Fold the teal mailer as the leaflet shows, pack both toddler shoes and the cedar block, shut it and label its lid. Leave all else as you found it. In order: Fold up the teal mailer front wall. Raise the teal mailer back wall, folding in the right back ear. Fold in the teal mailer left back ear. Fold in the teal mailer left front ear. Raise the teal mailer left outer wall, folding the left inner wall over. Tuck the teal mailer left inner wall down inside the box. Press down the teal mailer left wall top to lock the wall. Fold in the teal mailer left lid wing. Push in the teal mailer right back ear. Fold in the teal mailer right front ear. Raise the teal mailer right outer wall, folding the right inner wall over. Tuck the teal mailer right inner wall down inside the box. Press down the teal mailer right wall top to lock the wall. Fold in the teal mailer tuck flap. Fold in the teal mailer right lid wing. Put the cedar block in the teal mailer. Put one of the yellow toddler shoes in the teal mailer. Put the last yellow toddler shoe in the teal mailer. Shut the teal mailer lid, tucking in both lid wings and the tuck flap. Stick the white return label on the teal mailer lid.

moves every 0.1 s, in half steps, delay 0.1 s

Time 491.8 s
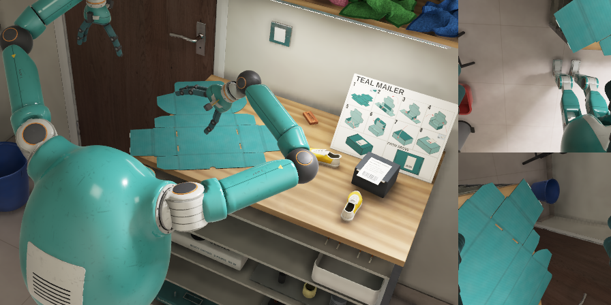C539 R490773641433566534445425536126t500425646i512574647m488574647e563754559 L413746689500600500588500453126t500575645i512426647m488426647e360721647

R518542508521520527500e521568441
R522536502522520524500
R525540496522520524500
R529532491523522522500
R530528488522524520500
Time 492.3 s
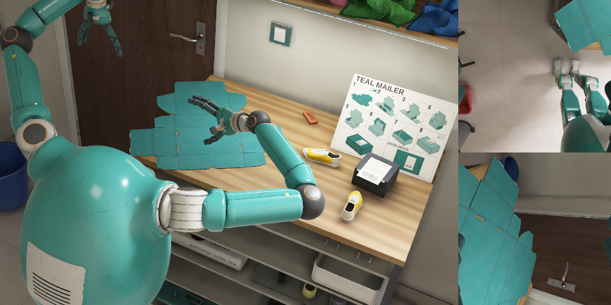C539 R495783642428539557471408527126t500425646i512574647m488574647e568771543 L413746689500600500588500453126t500575645i512426647m488426647e360721648

R530524484521524518500
R532522479518524517500
R532520476516524514500
R532516474517524511500
R531512472516524509500
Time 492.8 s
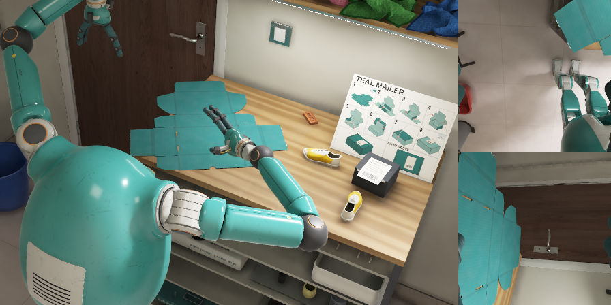C539 R504788637439517578491401514126t500425646i512574647m488574647e569781524 L413746689500600500588500453126t500575645i512426647m488426647e360721648

R529512469516522509500
R526508468515520508500
R522506470513520507500
R521504471512518505500
R519504472509516504500
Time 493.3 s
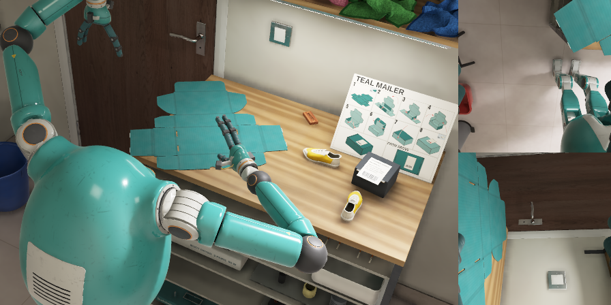C539 R512790629455501590500400501126t500425646i512574647m488574647e567784509 L413746689500600500588500453126t500575645i512426647m488426647e360721648

R517502473509514504500
R515500476508514502500
R512500480505512502500
R509498484505508502500
R507500487504506503500
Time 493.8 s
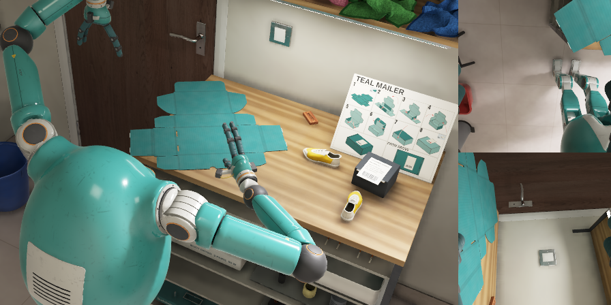C539 R517790623467494594502400494126t500425646i512574647m488574647e565782500 L413746689500600500588500453126t500575645i512426647m488426647e360721648

R506500490503506501500
R503500494
hold
hold
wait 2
L503502501500496500500
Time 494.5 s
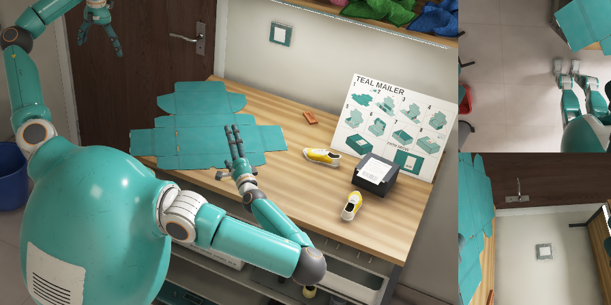C539 R518790621470492595502400492126t500425646i512574647m488574647e564782497 L413746689500600500588500453126t500575645i512426647m488426647e360721648

L505504502500492500500
L508506502500490500500
L511506503500486500500
L514508506500480500500
L519510506500476500500
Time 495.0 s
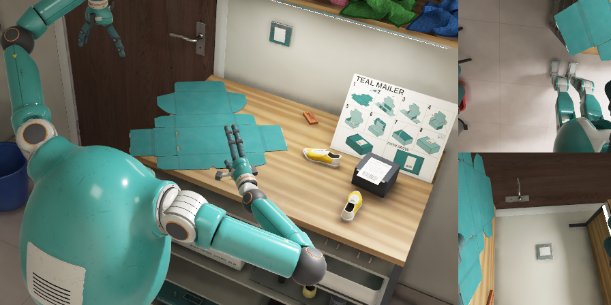C539 R518790621470492595502400492126t500425646i512574647m488574647e564782497 L414747689500600500592500460126t500575645i512426647m488426647e361722648

L521512505500472500500
L522514507502468499500
L524516507502464499500
L529518507500462500500
L532520508500458500500
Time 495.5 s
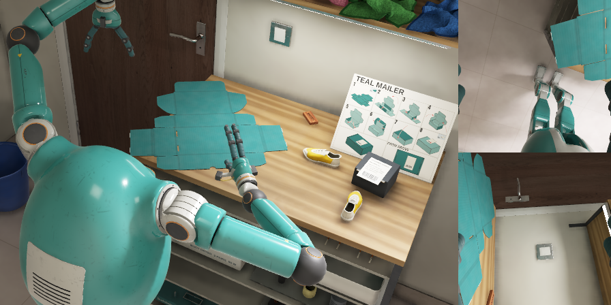C539 R518790621470492595502400492126t500425646i512574647m488574647e564782497 L420750691500600501599500486126t500575645i512426647m488426647e364722650

L534522509502456499500
L533524507503452501500
L535526506503448501500
L538528507502446499500
L540530508501444497500
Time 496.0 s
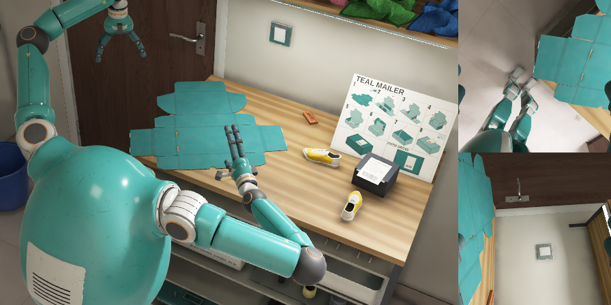C539 R518790621470492595502400492126t500425646i512574647m488574647e564782497 L429756693499600502596500529126t500575645i512426647m488426647e371723652

L540530508502442499500
L542532507502440499500
L541532505502438499500
L541534505504436498500
L543536504504436498500
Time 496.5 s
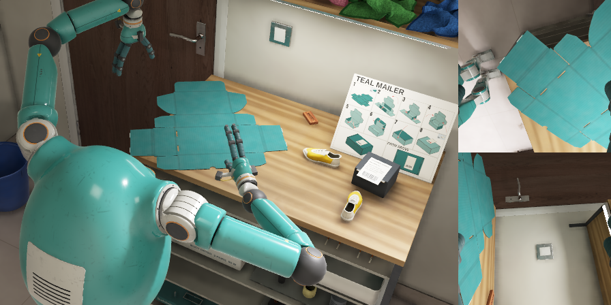C539 R518790621470492595502400492126t500425646i512574647m488574647e564782497 L440765695499600502567499574126t500575645i512426647m488426647e379725654

L544538502503436496500
L542538502503436496500
L542538502503434496500
L543538500503434496500
L542538498503434496500
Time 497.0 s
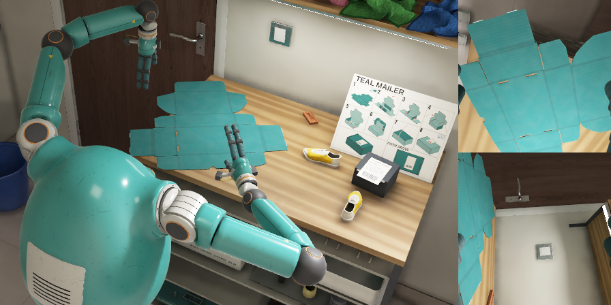C539 R518790621470492595502400492126t500425646i512574647m488574647e564782497 L451775696499600504513496599126t500575645i512426647m488426647e388728655

L540540499503434496500
L540538499503436496500
L539538497504438495500
L538538495503440494500
L536538495502442495500
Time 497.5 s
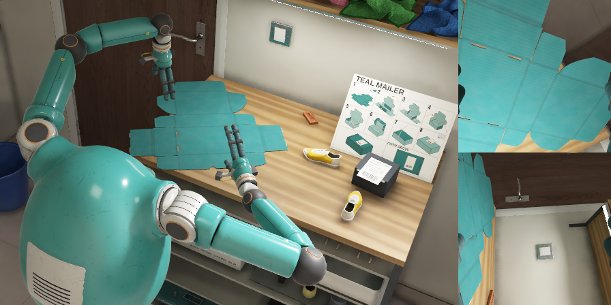C539 R518790621470492595502400492126t500425646i512574647m488574647e564782497 L462785695499600506455494589126t500575645i512426647m488426647e397731656

L534536496502442495500
L533534494502444495500
L530532493502448495500
L530532493502450495500
L527530495503452494500
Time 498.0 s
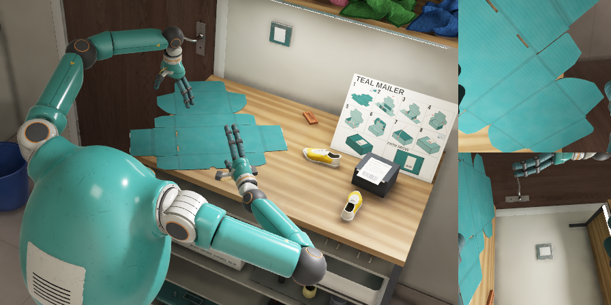C539 R518790621470492595502400492126t500425646i512574647m488574647e564782497 L472795693500600508416496554126t500575645i512426647m488426647e404735656

L526530493502456495500
L523526492502460495500
L521524493503464496500
L520522494503466496500
L518520495500470496500
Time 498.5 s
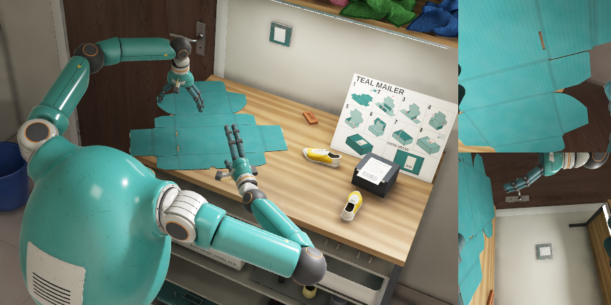C539 R518790621470492595502400492126t500425646i512574647m488574647e564782497 L478803692501600510401499517126t500575645i512426647m488426647e409738655

L515516494500474496500
L512514496501478497500
L512512496501482497500
L508510498501484497500
L505508497501488497500
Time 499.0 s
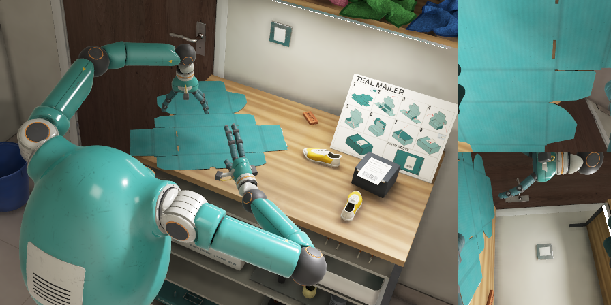C539 R518790621470492595502400492126t500425646i512574647m488574647e564782497 L482807690502599510400502494126t500575645i512426647m488426647e413740655

L504506498500494500500
hold
hold
hold
Lt500502499i500498499m500498499
Lt500510494i500490495m500490495
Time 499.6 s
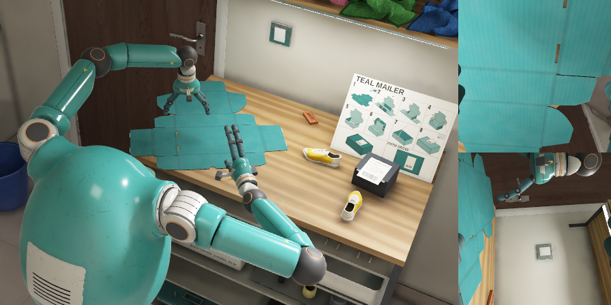C539 R518790621470492595502400492126t500425646i512574647m488574647e564782497 L483808690502599511401503488126t500575645i512426647m488426647e414740654

Lt500519488i500480489m500480489
Lt500523483i500476484m500476484
Lt500518485i500481486m500481486
hold
hold
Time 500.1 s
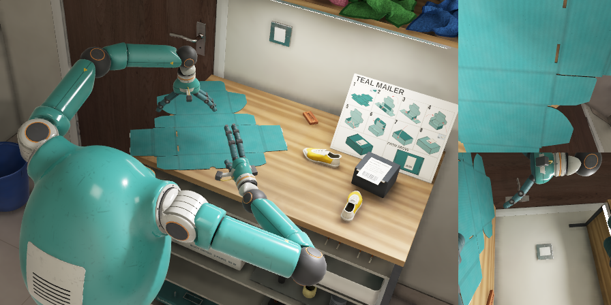C539 R518790621470492595502400492126t500425646i512574647m488574647e564782497 L483808690502599511401503488126t500599628i512401631m488401631e414740654

hold
R498504496t500501500i500499500m500499500 L500504500
R487524475t500505500i500495500m500495500e488520477 L498532501
R472544452e475534457 L497564499
R465556439t500504500i500496500m500496500e468534449 L497582499499500503500
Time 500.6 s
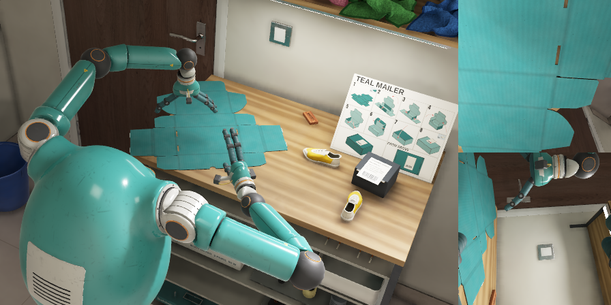C539 R516794617470492595502400493125t500428646i512570647m488570647e563783495 L483813690501599511401503488126t500602626i512400630m488400630e414741655

R465554439t500504500i500496500m500496500e470524448 L499576498
R466558441i500496500m500496500e474516455 L497578499499500503500
R465556442t500503500i500496500m500496500e478508462 L498574501501500502500
R466556441500500500500t500503500i500496500m500496500e480502467 L498558501
R468552444i500496500m500496500e483500473 L498542501
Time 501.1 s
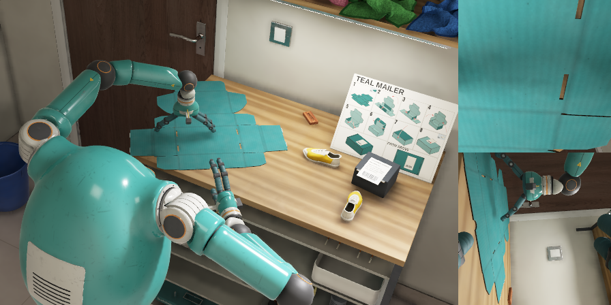C539 R507808601470492595502400492113t500434646i512564647m488564647e556789482 L482833690499599510401501488126t500602626i512400630m488400630e416752656

R478534464t500503500i500496500m500496500e490500485 L500532500
Rt500503500i500496500m500496500e497500495 L500528500
R500502500t500503500i500496500m500496500 Li500498498
Rt500503500i500496500m500496500 L497518499i500498498m500497498
Rt500503500i500496500m500496500 Li500497498
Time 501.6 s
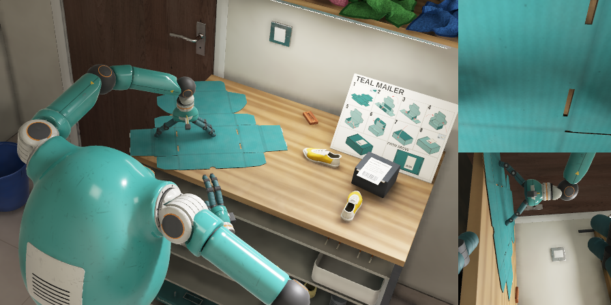C539 R503814594470492595502400492102t500438646i512558647m488558647e553789478 L482838690501599511401502488126t500602625i512399630m488400630e417756656

Rt500503500i500496500m500496500
Rt500503500i500496500m500496500
Rt500503500i500496500m500496500 L499516498499500503500
R502498504t500504500i500496500m500496500 Lm500501501
R503498505i500496500m500496500
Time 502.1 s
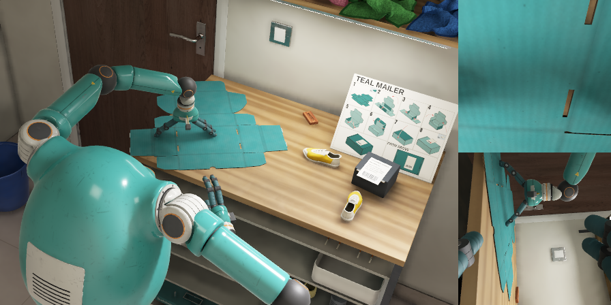C539 R503814595470492595502400492092t500443646i512552647m488552647e553789478 L482838690500599511401501488126t500602625i512395627m488397628e417756656

Rt500504500i500496500m500496500 Li500502502
Rt500504500i500496500m500496500 Lm500502501
Ri500496500m500496500 Li500503502
Rt500504500i500496500m500496500 Li500504503
Rt500504500i500496500m500496500
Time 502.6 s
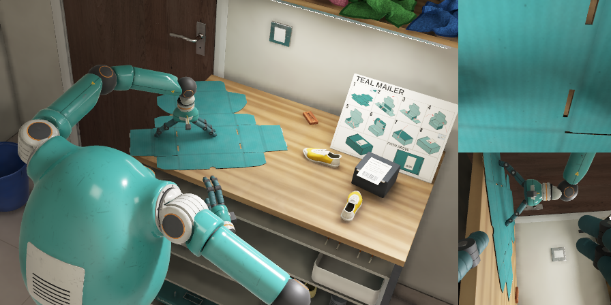C539 R503814595470492595502400492082t500448646i512547647m488547647e553789479 L482838690500599511401501488126t500602625i512396627m488398629e417756656

Rt500504500i500496500m500496500 L497516499i500503502
Rt500504500i500495500m500495500
Rt500504500i500495500m500495500 L497518499498500505500i500503502
Ri500495500m500495500 L496520497499502507500t500499501m500499499
Rt500503500i500495500m500495500 L494520492498508505500
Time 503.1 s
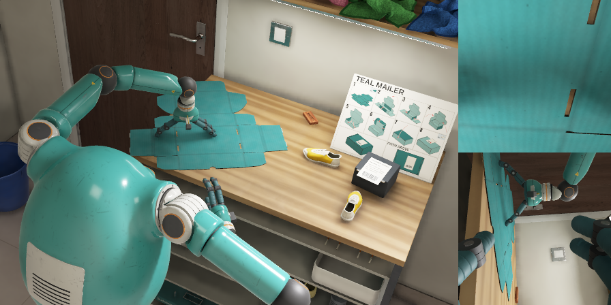C539 R503814595470492595502400492069t500454646i512540647m488540647e553789479 L483838690500599511401501488126t500602625i512397628m488399629e417756655

Rt500504500i500495500m500495500 L492520484497516506500m500498499
Ri500495500m500495500 L490520478497520506500
Rt500504500i500495500m500495500 L490522478497522506500m500499499
Rt500505500i500495500m500495500 L490522478497524506500i500504503
Ri500494500m500494500 L490522476498524505500
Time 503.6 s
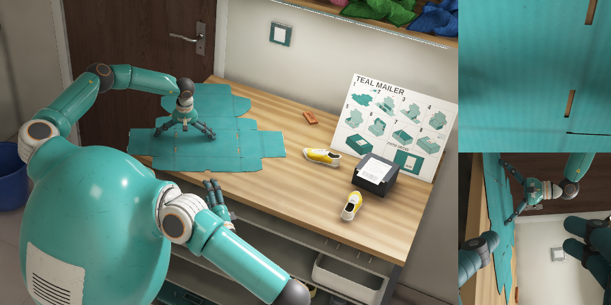C539 R503814595470492595502400492058t500459646i512534647m488534647e553789479 L482838687501600509400501499126t500603625i512397628m488397628e415755656

Rt500505500i500494500m500494500 L491520475499524507500
Rt500505500i500494500m500494500 L492522477498524508500t500498501
Rt500506500i500494500m500494500 L493522474497526506500
Rt500506500i500494500m500494500 L493520474498526508500
Rt500506500i500494500m500494500 L494522476499524507500i500505504
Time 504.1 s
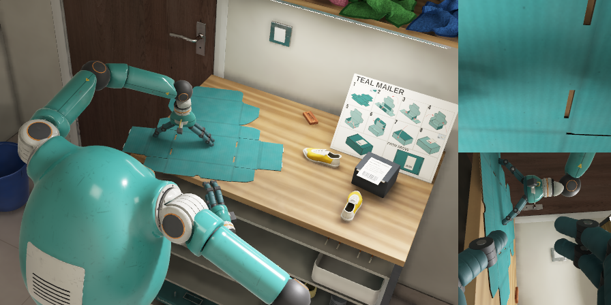C539 R503814595470492595502400492042t500467646i512525647m488525647e553789479 L481838683503600508401501517126t500602625i512397628m488397628e412754657

Rt500506500i500494500m500494500 L494522476498524505500t500499501
Rt500506500i500494500m500494500 L495522473498526508500i500506504m500501500
Rt500506500i500494500m500494500 L495522473498526508500
Rt500506500i500494500m500494500 L495522473499526507500
Rt500506500i500494500m500494500 L494522472499526507500m500499499
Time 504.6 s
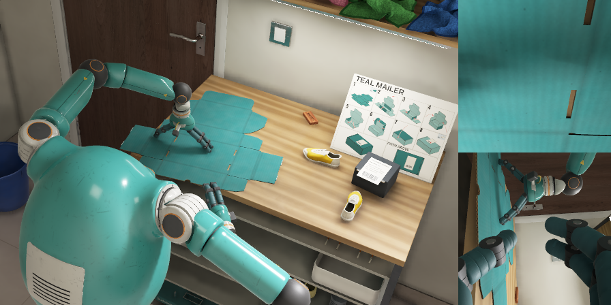C539 R503814595470492595502400492024t500476646i512517647m488517647e553789479 L481838678504600506406502533126t500602625i512398629m488399630e410753658

Rt500506500i500494500m500494500 L495522473500524509500m500498499
Rt500506499 L494522476500522509500m500498498
Rt500506499 L494522480500518509500t500498502m500498499
Rt500506500 Li500504503
Rt500505500
